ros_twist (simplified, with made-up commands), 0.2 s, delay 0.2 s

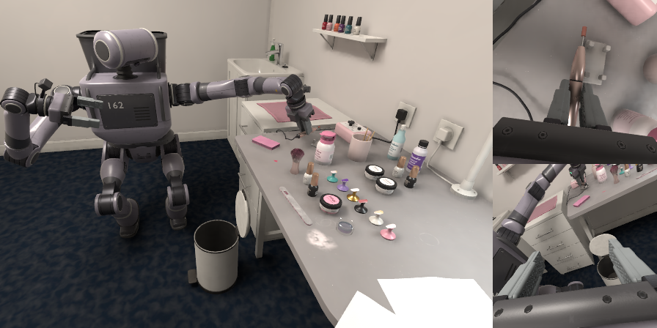R 410 -57 905, -9 96 -27, 96 1 -28, 94. L 444 688 808, -10 46 -88, 89 44 13, 19. Camera 1355 181 1229, -83 24 -50, 26 97 4

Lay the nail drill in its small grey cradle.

right_twist: {linear: {x: 0.000, y: 0.000, z: 0.000}, angular: {x: 0.00, y: 0.00, z: 0.00}}
right_gripper: {position: 0.094}
left_twist: {linear: {x: 0.017, y: -0.015, z: 0.006}, angular: {x: 0.01, y: -0.19, z: 0.06}}
left_gripper: {position: 0.000}
